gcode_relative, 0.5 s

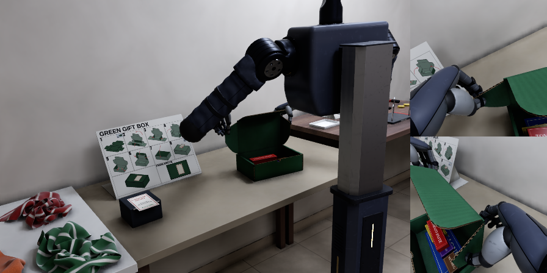R 532 -108 184, -34 46 -82, 80 59 0, 68, tips 14 6 124, 21 88 125, 4 89 125, -12 87 122, -27 89 109. L 526 169 200, 6 -25 -97, -97 -24 0, 0, tips 15 -42 124, 20 -53 125, 6 -55 126, -12 -48 122, -27 -50 109. Base. Camera -951 813 658, 90 -33 -28, -36 -93 -7

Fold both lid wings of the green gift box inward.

T1 G91 G1 X-4.1 Y12.3 Z-9.7 A0.2 B0.0 C-5.9 S28.8
T1 M100 (thumb) 0.9 19.6 -2.3
T1 M100 (index) -0.1 -14.5 -1.0
T1 M100 (middle) 0.0 -12.2 -1.0
T1 M100 (ring) 0.0 -11.8 0.0
T1 M100 (little) 0.2 -10.6 -0.2
